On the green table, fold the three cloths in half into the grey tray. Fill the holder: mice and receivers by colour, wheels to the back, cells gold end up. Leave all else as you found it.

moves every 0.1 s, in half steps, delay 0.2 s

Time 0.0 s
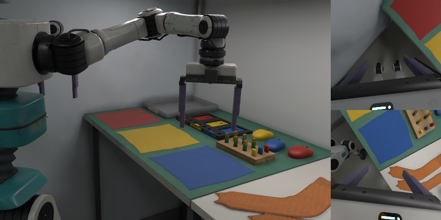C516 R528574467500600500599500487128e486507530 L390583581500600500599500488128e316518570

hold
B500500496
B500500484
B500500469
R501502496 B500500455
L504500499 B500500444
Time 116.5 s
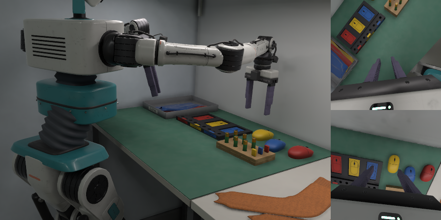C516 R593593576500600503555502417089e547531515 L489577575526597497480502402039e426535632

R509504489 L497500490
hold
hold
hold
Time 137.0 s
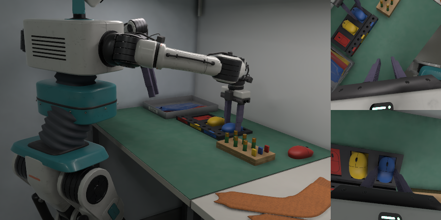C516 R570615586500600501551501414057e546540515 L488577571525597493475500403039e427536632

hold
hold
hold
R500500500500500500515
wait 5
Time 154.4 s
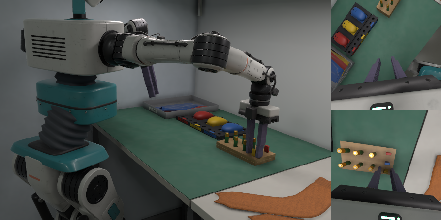C516 R574612510500600500555500417033e525522457 L488577571525597493475500403039e427536632

R500500500500500500497
hold
R500500500500500500497
hold
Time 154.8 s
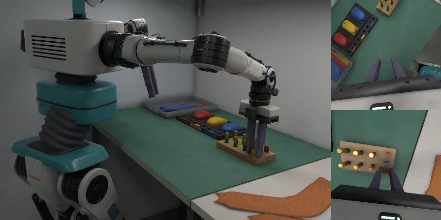C516 R574612510500600500555500417027e525522457 L488577571525597493475500403039e427536632

hold
R500500500500500500497
hold
R500500500500500500497
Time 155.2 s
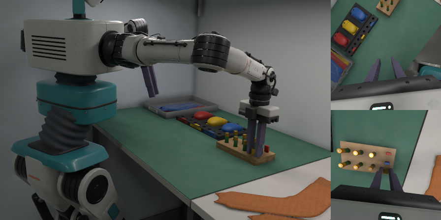C516 R574612510500600500555500417024e525522457 L488577571525597493475500403039e427536632

hold
R500500500500500500497
hold
R500500500500500500497
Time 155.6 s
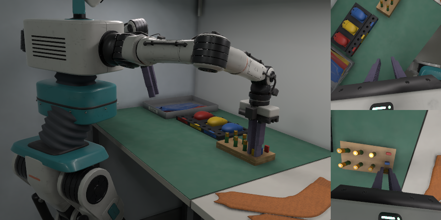C516 R574612510500600500555500417018e525522457 L488577571525597493475500403039e427536632

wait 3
R500494500
R500488500
R500484500
R500480500
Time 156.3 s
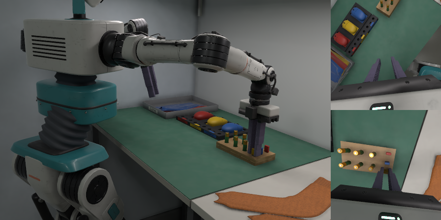C516 R574611510500600500555500417016e525522457 L488577571525597493475500403039e427536632

R499466504
R495452509
R487448524e500510498
R481452541e509512509
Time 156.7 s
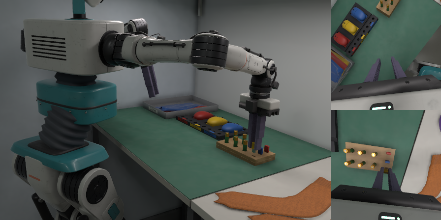C516 R574604511500600500555500417016e524522456 L488577571525597493475500403039e427536632

R476468558500502500500
R470486565
R469494569500502500500
R467500571
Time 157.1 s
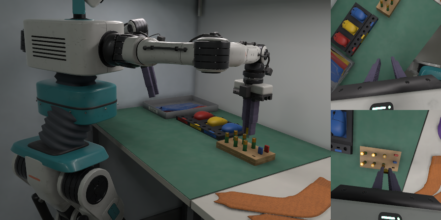C516 R569596521501600500554499416016e526523458 L488577571525597493475500403039e427536631

R467502571500502502500
R469502569
R469500569
R469500569
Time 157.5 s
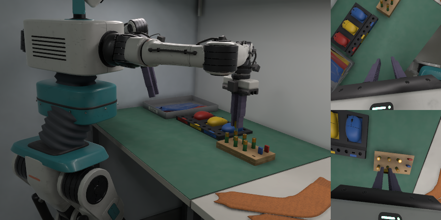C516 R562595536500600499553499415016e533526466 L488577571525597493475500403039e427536631

R469500569502502500500
R469500569
R469500569
R469502571500502500500
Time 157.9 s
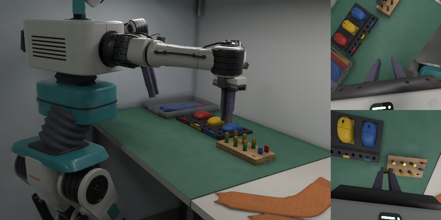C516 R555595552500600500552500415016e540529477 L488577571525597493475500403039e427536631

R467502569e520510570
R467500569e517502564
R469500569e513504565
R469502569e509510567
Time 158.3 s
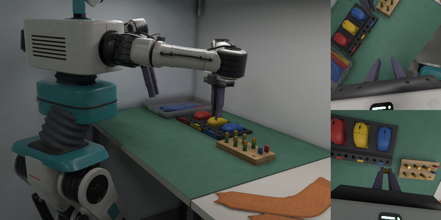C516 R548596567500600499552499414016e545533491 L488577571525597493475500403039e427536631

R469504569e505510570
R469508569e501514570
R470520565e497516569
R474532558502502500500
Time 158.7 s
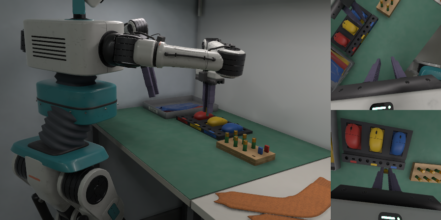C516 R542596583500600499552499414016e547534507 L488577571525597493475500403039e427536631

R481540541
R491544521
R495538509
R499528504
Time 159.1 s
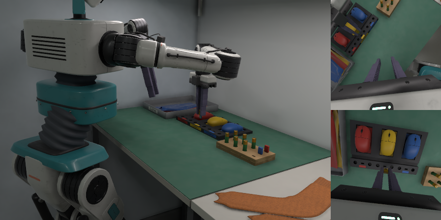C516 R537602594500600500551499414016e546538519 L488577571525597493475500403039e427536631

R500514500
hold
hold
hold
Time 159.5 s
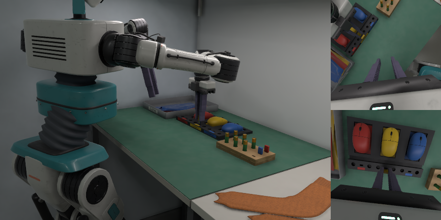C516 R537609595500600500551500414016e546541520 L488577571525597493475500403039e427536631

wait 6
R500502502
R500504502
R500506500
R500508500
R500508500
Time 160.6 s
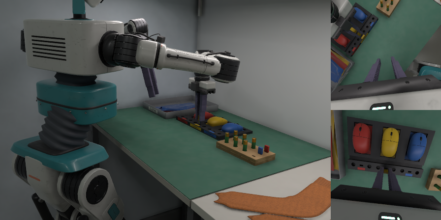C516 R537609595500600500551500414016e546541520 L488577571525597493475500403039e427536631

R500506500
R500506500
R500506500
R500506500
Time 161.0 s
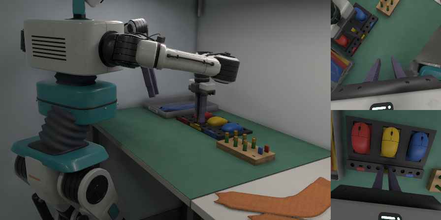C516 R537611595500600500551500414016e546541520 L488577571525597493475500403039e427536631

R500506500
R500508500
R500508500
hold
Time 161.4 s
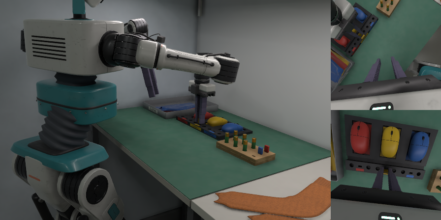C516 R537612595500600500551500414016e546542520 L488577571525597493475500403039e427536631

R500502500
hold
hold
R500502500498500500512
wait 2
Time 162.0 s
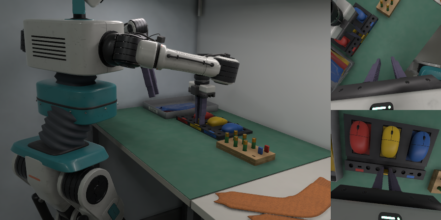C516 R537613595500600500551500414016e546542520 L488577571525597493475500403039e427536631

hold
hold
hold
R500492500
R500480500
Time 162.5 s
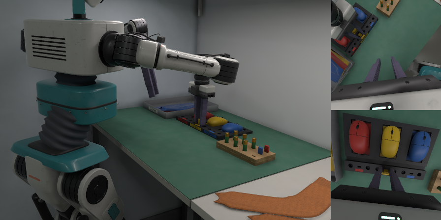C516 R537613595500600499551499414028e546542521 L488577571525597493475500403039e427536631

R502464498
R503450495
R510448483
R519454463
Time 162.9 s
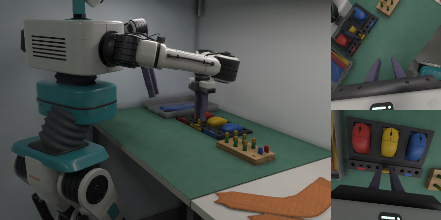C516 R537609595500600499551499414028e546541521 L488577571525597493475500403039e427536631

R529466448
R534482439500498500500e504482437
R538494434e501482431
R537498432
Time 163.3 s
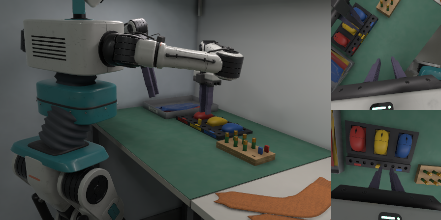C516 R542598586500600500551500414028e547537513 L488577571525597493475499403039e427536632

R537500432500498500500
R538500434
R538502434498498500500
R538500434
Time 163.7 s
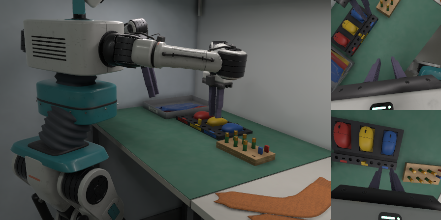C516 R550598570501600500552500415028e546534497 L488577571525597493475499403039e427536632

R537500432500498500500
R537500432500498500500
R538500434
R538500434498498500500
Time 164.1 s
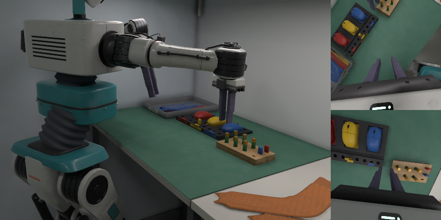C516 R558598555501600500554500416028e542531483 L488577571525597493475499403039e427536632

R538500434
R538500434
R537500432
R537500432500498500500
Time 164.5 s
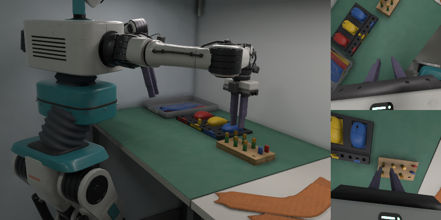C516 R565598542500600500555500416028e537528473 L488577571525597493475499403039e427536632

R538502434
R538504434
R536512437
R533528443
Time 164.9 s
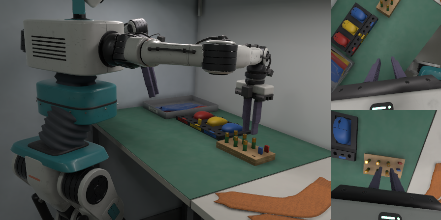C516 R574598526500600500556500417028e532525465 L488577571525597493475499403039e427536632

R523540459
R511546478
R503544492
R502534500
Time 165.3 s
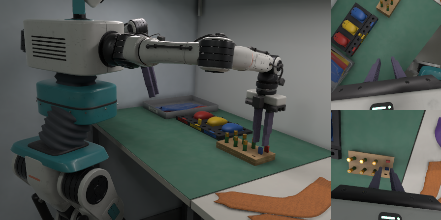C516 R580605515500600500555500417028e529523461 L488577571525597493475500403039e427536631

R500520500
R500508500
hold
hold
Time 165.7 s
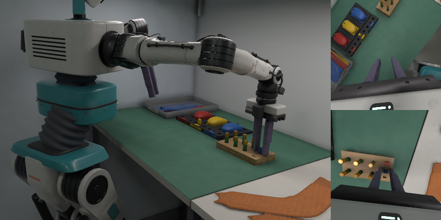C516 R580611514500600500555500417028e530524462 L488577571525597493475500403039e427536631

R500500500500500500497
hold
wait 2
R500500500500500500497
hold
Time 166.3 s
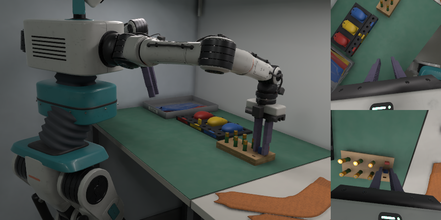C516 R581612514500600500555500417025e530524462 L488577571525597493475500403039e427536631

R500500500500500500497
hold
R500500500500500500497
hold
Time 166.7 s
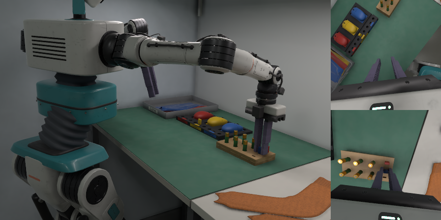C516 R581612514500600500555500417019e530524462 L488577571525597493475500403039e427536631

R500500500500500500497
hold
R500500500500500500497
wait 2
R500494500500500500497
R500488500
R500484500
R500480500
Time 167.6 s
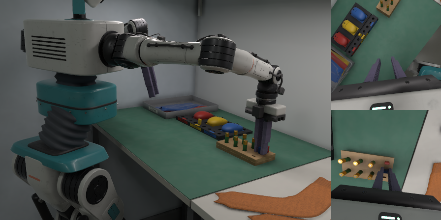C516 R581611514500600500555500417016e530524462 L488577571525597493475500403039e427536631

R499466504
R493452509
R487448524
R479452541500502500500
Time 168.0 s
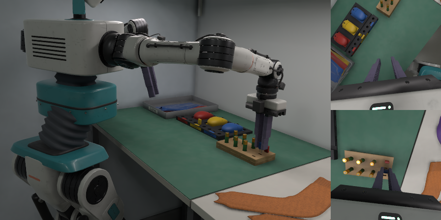C516 R580606514500600500555500417016e529523461 L488577571525597493475500403039e427536631

R471468554
R466486561
R462496566500502502500
R463500568500504502500
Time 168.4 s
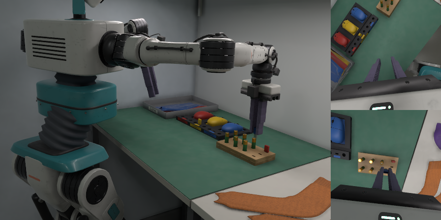C516 R576596523501600500555499416016e531524463 L488577571525597493475500403039e427536631

R465502567
R465500567500502500500
R464500565
R462502566500502500500e524512545
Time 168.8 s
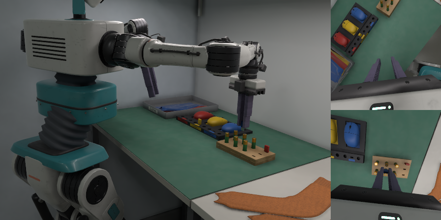C516 R569595536500600500553500415016e536527470 L488577571525597493475500403039e427536631

R463502568e525508547
R465502567502502500500
R464504565
R464508565
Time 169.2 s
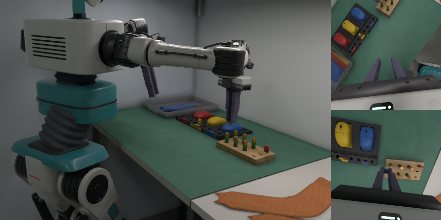C516 R560596553500600499552499414016e541530481 L488577571525597493475500403039e427536631

R466520563
R469534555
R479542537
R489544522
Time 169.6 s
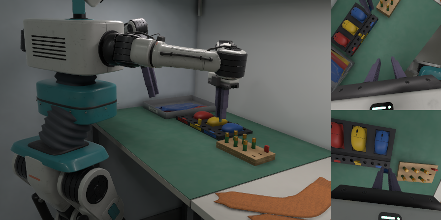C516 R553598567501600500551499414016e545533493 L488577571525597493475500403039e427536631

R495536511
R499526504
R500514500
hold
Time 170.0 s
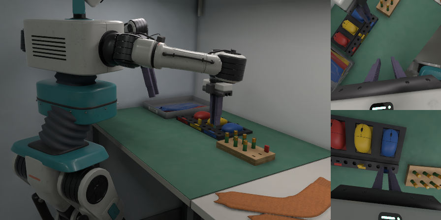C516 R550607573500600500551499414016e546537499 L488577571525597493475500403039e427536631

hold
hold
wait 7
R500504500
R500506500
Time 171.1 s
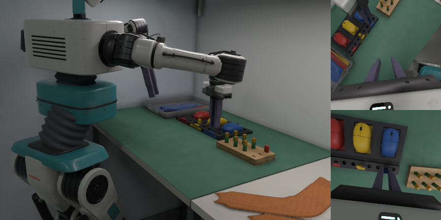C516 R550609573501600500551500414016e546537498 L488577571525597493475500403039e427536632

R500506500
R500506500
R500508500
R500508500
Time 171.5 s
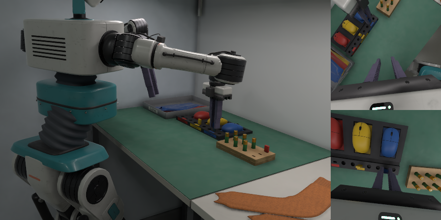C516 R550610573501600500551500414016e546538498 L488577571525597493475500403039e427536632

R500506500
R500506500
R500506500
R500506500
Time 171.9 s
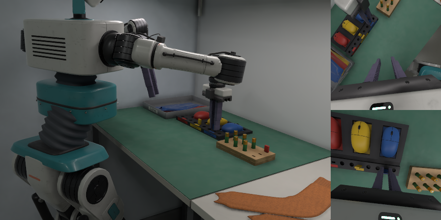C516 R550611573501600500551500414016e546538498 L488577571525597493475500403039e427536632

R500506500
R500506500
hold
hold
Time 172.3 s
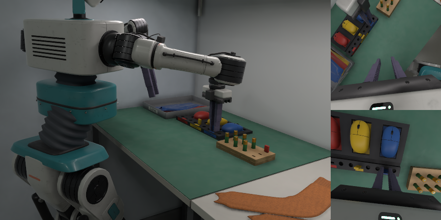C516 R550613573501600500551500414016e546539499 L488577571525597493475500403039e427536632

R500502500498500500512
hold
hold
hold
hold
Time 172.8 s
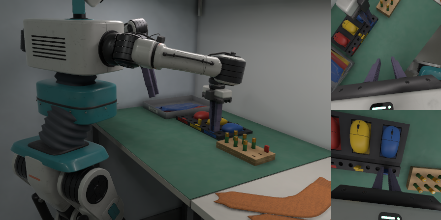C516 R550613573500600499551499414018e546539499 L488577571525597493475500403039e427536632

hold
R500492500
R500480500
R502464498
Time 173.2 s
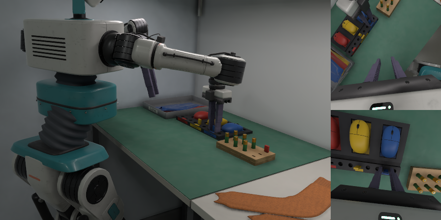C516 R550613573500600499551499414028e546539499 L488577571525597493475500403039e427536632

R503450495
R512448482
R524454467
R536468451
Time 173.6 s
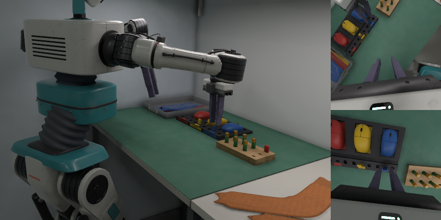C516 R550604572501600499551499414028e546537498 L488577571525597493475500403039e427536632

R541484442
R544494438500498500500
R544498438
R544500438500498500500
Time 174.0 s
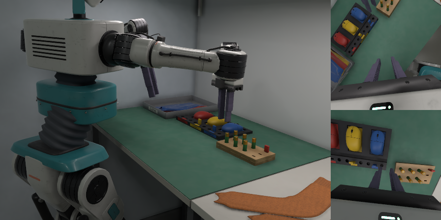C516 R558598561500600500552499414028e544533489 L488577571525597493475499403039e427536632

R544500438500496500500
R546500439
R544500440500498500500
R544500438500498500500
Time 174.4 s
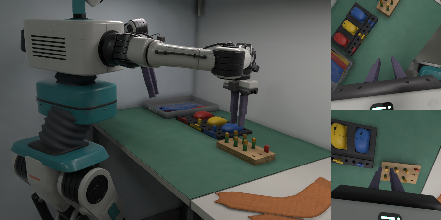C516 R568598547500600500554500416028e540530478 L488577571525597493475499403039e427536632

R546500437
R544502438498498500500
R542504438
R543514442
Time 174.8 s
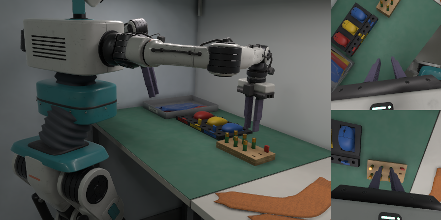C516 R576598535500600500555500416028e536527471 L488577571525597493475499403039e427536632

R539528446500500498500
R527540460
R513546480
R505542493
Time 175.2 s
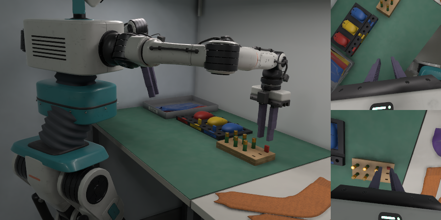C516 R586603520500600500555500417028e534526467 L488577571525597493475500403039e427536632

R502534500
R500522500
hold
hold
